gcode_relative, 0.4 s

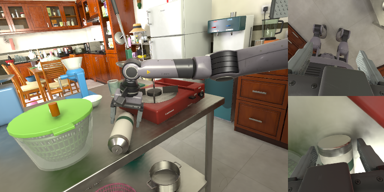R 656 -368 37, 27 -7 -96, -96 -10 -26, 86. L 341 -17 350, 0 0 -100, 0 -100 0, 94. Camera 483 171 338, 16 -92 -35, -99 -12 -11

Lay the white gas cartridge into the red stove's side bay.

T1 G91 G1 X0.1 Y0.1 Z0.0 A0.1 B0.0 C-0.2 S45.8
T2 G91 G1 X0.0 Y0.1 Z0.0
